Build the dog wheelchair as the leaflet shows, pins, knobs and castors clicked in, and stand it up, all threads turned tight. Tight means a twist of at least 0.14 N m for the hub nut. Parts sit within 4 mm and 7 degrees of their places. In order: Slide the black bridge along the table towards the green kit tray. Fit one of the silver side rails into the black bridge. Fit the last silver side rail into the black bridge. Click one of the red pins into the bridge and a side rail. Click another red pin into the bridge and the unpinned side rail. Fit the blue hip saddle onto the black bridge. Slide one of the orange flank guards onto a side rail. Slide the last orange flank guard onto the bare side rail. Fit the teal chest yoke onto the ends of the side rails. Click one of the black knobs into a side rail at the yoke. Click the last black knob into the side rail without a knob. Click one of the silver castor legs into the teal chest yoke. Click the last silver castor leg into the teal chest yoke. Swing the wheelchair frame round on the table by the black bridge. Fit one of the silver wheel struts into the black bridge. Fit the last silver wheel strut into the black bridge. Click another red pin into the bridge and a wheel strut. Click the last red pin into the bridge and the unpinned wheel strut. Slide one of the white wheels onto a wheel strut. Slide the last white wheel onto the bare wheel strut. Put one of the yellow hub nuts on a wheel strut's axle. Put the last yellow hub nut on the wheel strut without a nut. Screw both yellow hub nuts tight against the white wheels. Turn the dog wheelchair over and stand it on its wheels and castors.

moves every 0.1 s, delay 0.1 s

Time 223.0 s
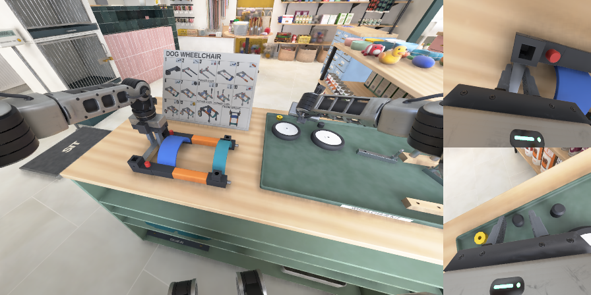C543 R593594403538564566587500450047e596536303 L438600362500600500598500479023e415533294 E493543

hold
hold
R500500500500499500500
R500500500
hold
R500500500500500500460
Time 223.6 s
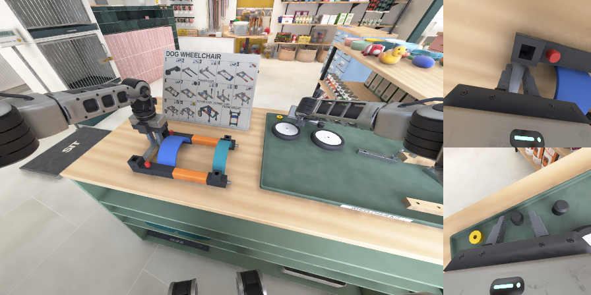C543 R593598403538564567587500451047e596538303 L438600362500600500598500479023e415534295 E493543

R500500500500500500460
R500500500500500500460
R500500500500500500475
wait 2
R500498500
R500490500
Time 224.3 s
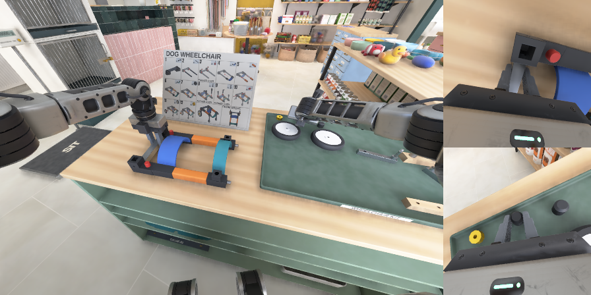C543 R593598403538564567587500451025e596538303 L438600362500600500598500479023e415533295 E493543

R499480500500501501500
R493476495498503505500
R486477489496506509500e504484499
R478483483493510515500e501484501
R470491478490513520500
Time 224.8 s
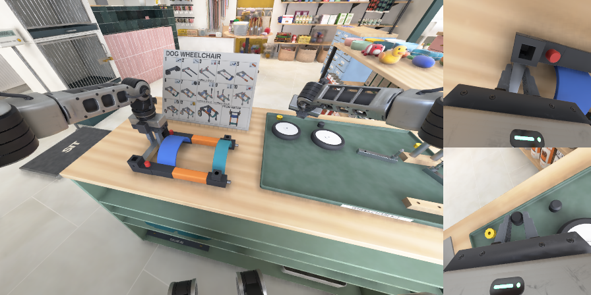C543 R589587400536570562584506446025e598532302 L438600362500600500598500479023e415533295 E493543

R465497475489515523500
R464500474489515524500
R463501474489515524500
R464502474489516524500
R463502474489516524500
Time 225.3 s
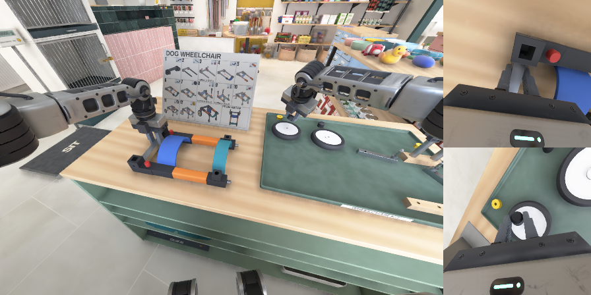C543 R571585387515591539559524423025e597529302 L438600362500600500598500479023e415533295 E493543

R463502474489515524500
R463502475489515523500
R463502475489515523500
R463501475490515524500
R463502476490515524500
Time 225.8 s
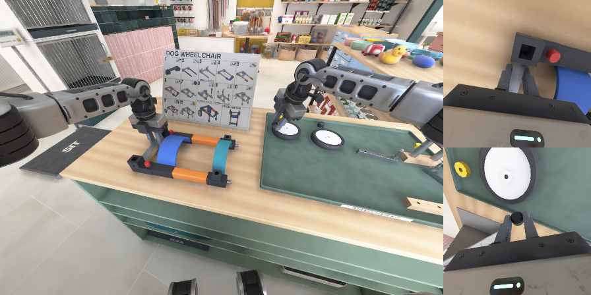C543 R553586374486596522527525407025e599532301 L438600362500600500598500479023e415533294 E493543

R463502476489515524500
R463503477489515523500e508510493
R464506478490514523500e510511490
R466510479491513521500
R472515485493510516500
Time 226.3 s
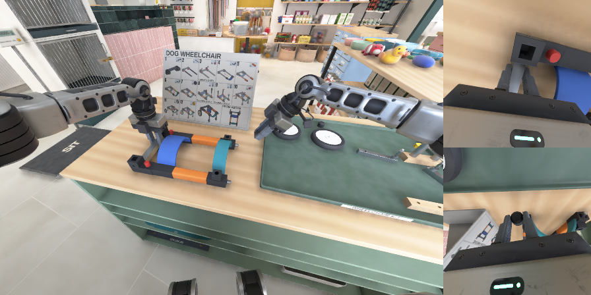C543 R533588362451586513491510401025e604538297 L438600362500600500598500479023e415533294 E493543

R478520491495507511500
R484522497
R489520500
R495512501
R499504501500500500500
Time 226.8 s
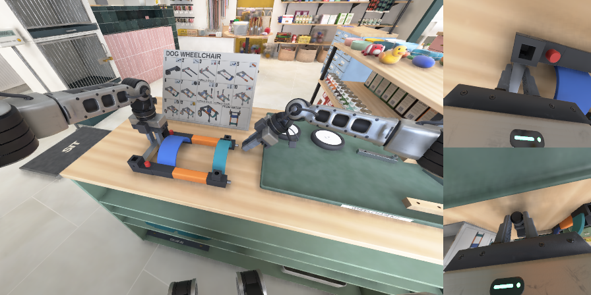C543 R522598357438577513479500402025e603545296 L438600362500600500598500479023e415533294 E493543

hold
R500500500
hold
R496500500
R491500501
R488500502
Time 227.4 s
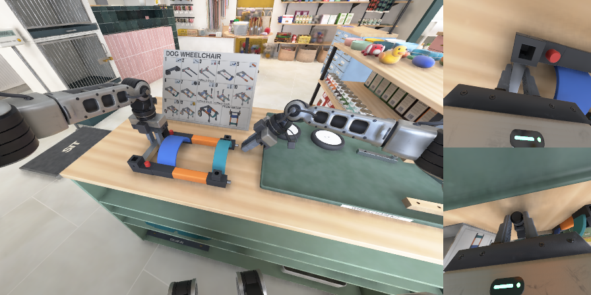C543 R521599357438577513479500402025e602546296 L438600362500600500598500479023e415533295 E493543

R488500502
R492499502
hold
R500500500
hold
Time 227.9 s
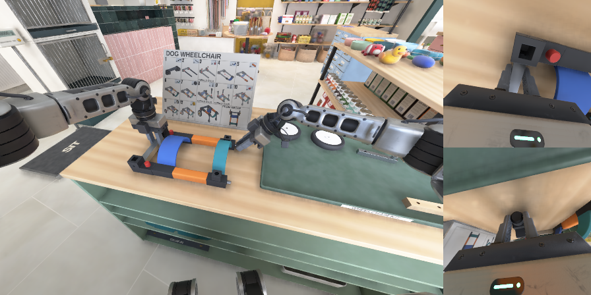C543 R517598358438577513479500402025e600546299 L438600362500600500598500479023e415533294 E493543

R500500500
R496500501
R492500502
R489500502
R486500502
R484500502
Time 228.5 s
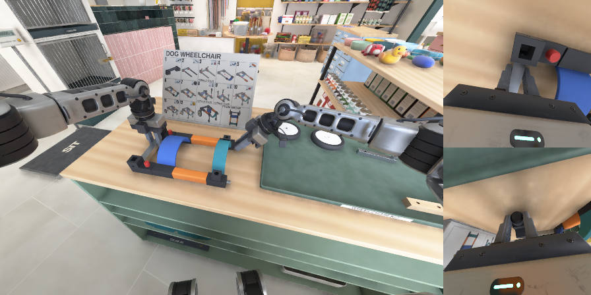C543 R515599359439578513479500402025e598546300 L436600362500600500598500481023e415533294 E493543

R483500502
hold
hold
R492499498
R497499497
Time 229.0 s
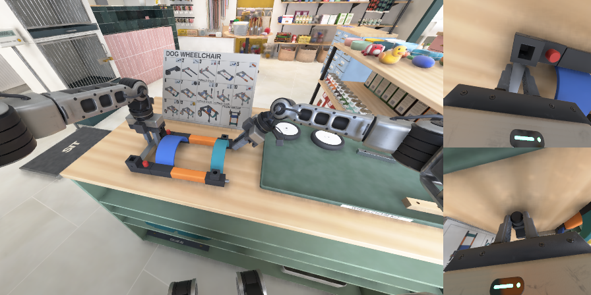C543 R513599360440578514478500402025e596546301 L435600362499600500598501482023e414533294 E493543

R502499496
R506499496
R508499497 L506500499
R508500497
R506500498500499501500
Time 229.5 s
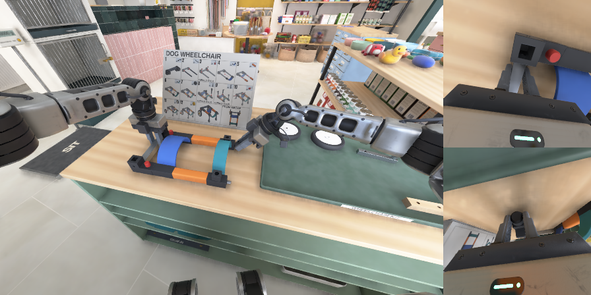C543 R516598359438577514479500402025e599546299 L438600362500600500598500479023e415533294 E493543

hold
hold
hold
R502501499500500499514
hold
hold
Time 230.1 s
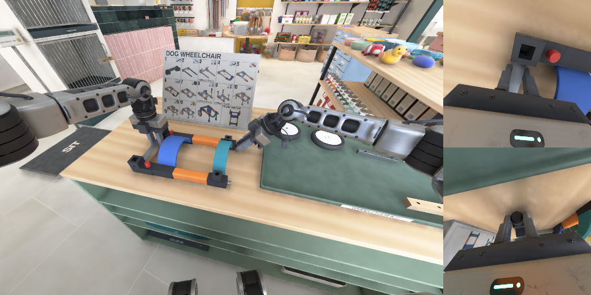C543 R517598358437577514479500402025e600546298 L438600362500600500598500478023e415533294 E493543

R500500500500499500500
hold
hold
R501498500
R502495500
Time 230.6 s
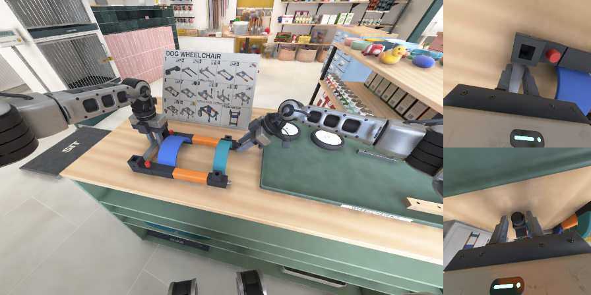C543 R517598358437577513480500402039e600546298 L438600362500600500598500479023e415533294 E493543

R503489499
R505482499
R512477501500502500500
R522475504500504500500
R535479510500507500500
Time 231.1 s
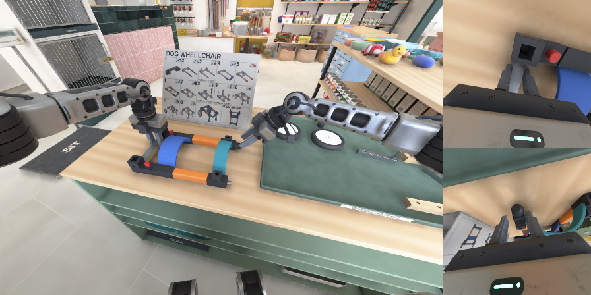C543 R520591358438577514478500402039e603543297 L438600362500600500598500479023e415533294 E493543

R547488518500511501500
R555495522500514501500
R557497523501515501500
R558497523501516500500
R558498523500516500500
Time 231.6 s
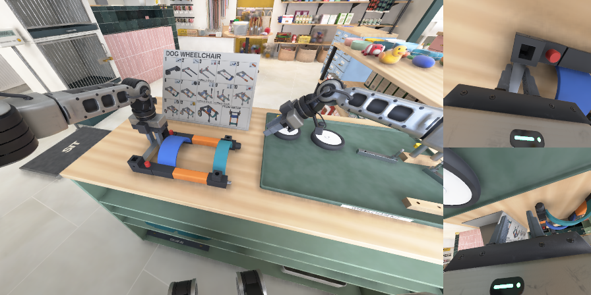C543 R545585367441576527459500409039e612540289 L438600362500600500598500479023e415533294 E493543

R558497524500515500500
R558497523501515501500
R558497523501515501500
R558497523501515500500
R557497523500515500500
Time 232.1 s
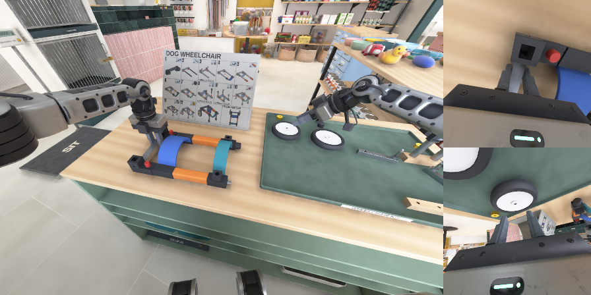C543 R577583380450575543435500424039e615539284 L438600362500600500598500479023e415533294 E493543

R557497523500516500500
R553497521501515500500
R546498518501512500500
R535498514500509500500
R522499509500506500500
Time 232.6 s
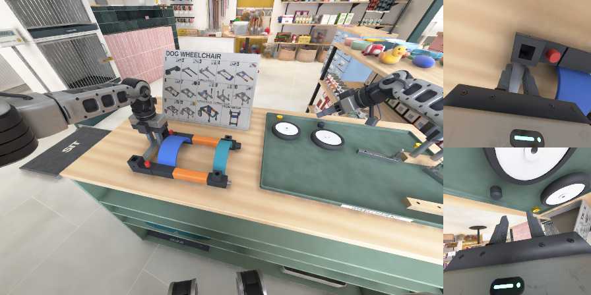C543 R605582391462574555417500444039e611539290 L438600362500600500598500479023e415533294 E493543

R512499505501504499500
hold
R501500501
hold
hold
hold
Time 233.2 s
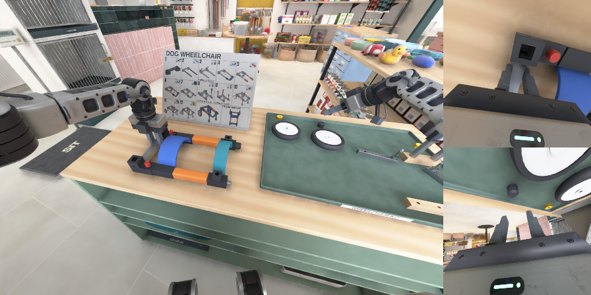C543 R612581393466574558414501449039e608538293 L438600362500600500598500479023e415533294 E493543

R500507500499500501509
R500516501
R499526502
R499531501
R500529500
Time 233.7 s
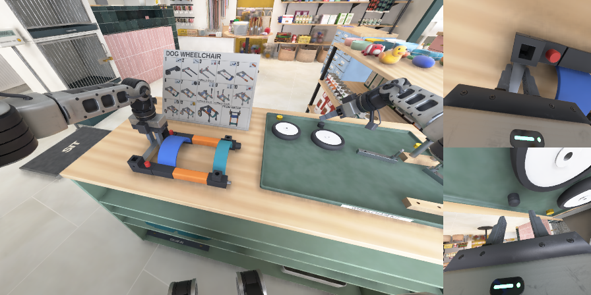C543 R612589394466574557414499449048e605541295 L438600362500600500598500479023e415533294 E493543

R500524500
R500514500
R500505500
hold
hold
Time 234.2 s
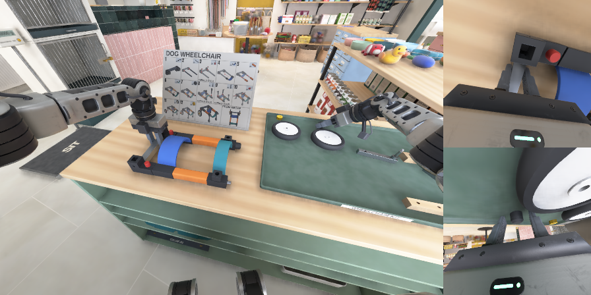C543 R612598394466574557414499449048e602545297 L438600362500600501598500479023e415533294 E493543

R500500500500500500460
R500500500500500500460
R500500500500500500461
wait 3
R500498500
R500489500
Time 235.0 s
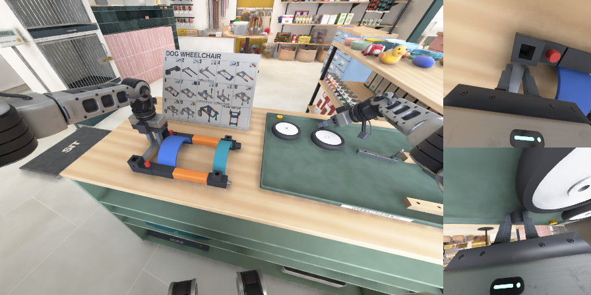C543 R612598394466574557414500449025e602545297 L438600362500600501598500479023e415533294 E493543

R499480499500499499500
R494476495501495496500
R488478490503489493500
R483484484506483488500
R478491480508479485500e524492474
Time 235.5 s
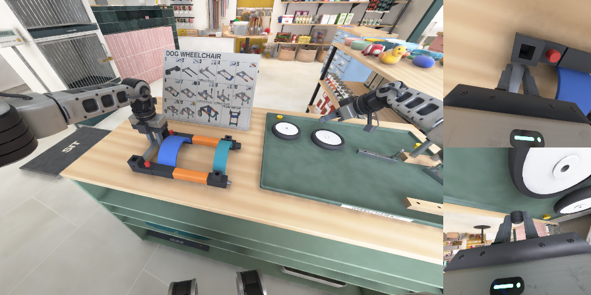C543 R610590392466575557417504445025e609541291 L438600362500600501598500479023e415533294 E493543

R476495479508477484500e519492478
R475495480508476484500
R475496480509475484500
R475497479509475484500
R475498479509476485500
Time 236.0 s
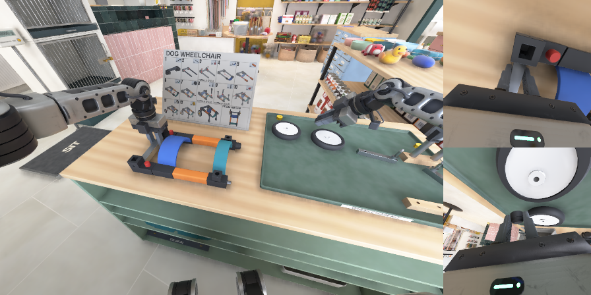C543 R597585381465577554455536419025e619538280 L438600362500600501598500479023e415533294 E493543

R475499480509476486500
R475499480510475486500
R475499479510475486500
R475499479510475486500
R475500480509475486500
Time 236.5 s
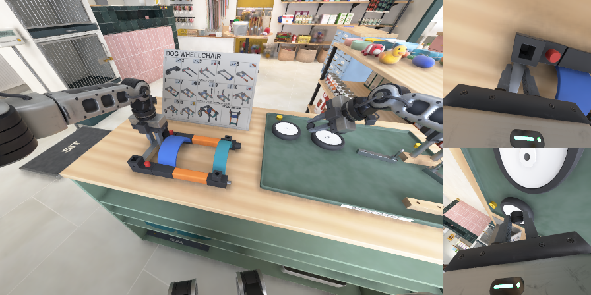C543 R585584371463577552501556417025e623537272 L438600362500600501598500479023e415533294 E493543

R475500480509476486500
R475500479510476486500
R475500479510475487500
R475500479510475488500
R475500479511475489500
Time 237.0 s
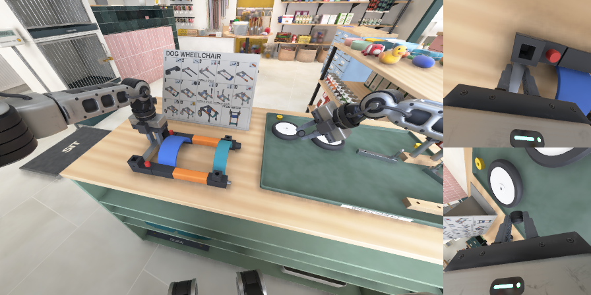C543 R570584359460578548555562444025e625536268 L438600362500600501598500479023e415533294 E493543

R474500479512475490500
R473500479512474490500
R473501478512474491500
R473501478513474492500
R473501478513474493500
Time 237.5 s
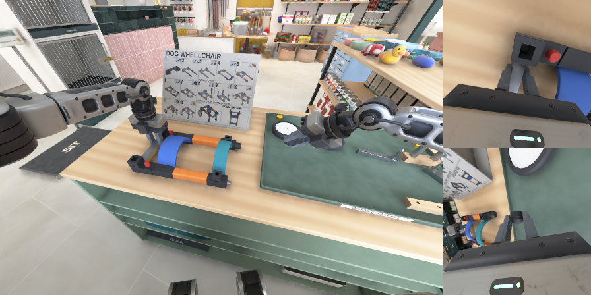C543 R556584347453576544583556492025e626536266 L438600362500600501598500479023e414533294 E493543

R473500478512474493500
R473500478512474493500
R472501478513473493500
R473502477513473493500e498500506
R473502477513474494500
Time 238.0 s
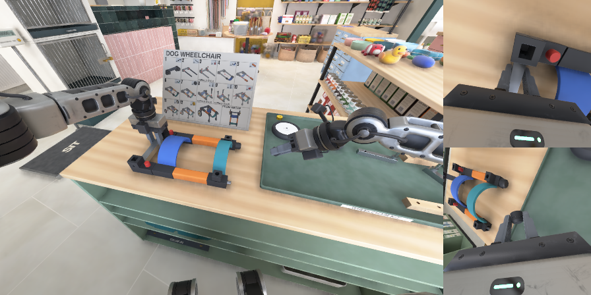C543 R541584335443573537580540545025e625537266 L438600362500600501598500479023e414533294 E493543

R472502477514474495500
R472504476514474496500
R472505476514474497500
R472507476514474498500
R473509478513475500500
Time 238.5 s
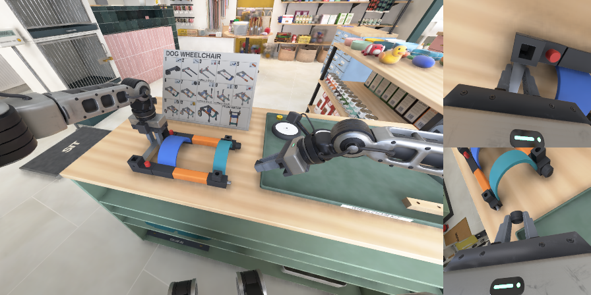C543 R526586322434571526550516585025e623538271 L438600362500600501598500479023e414533294 E493543

R476514483510481501500
R480519489507487500500
R485521496504494500500
R490519500e493507510
R495512501500500500500
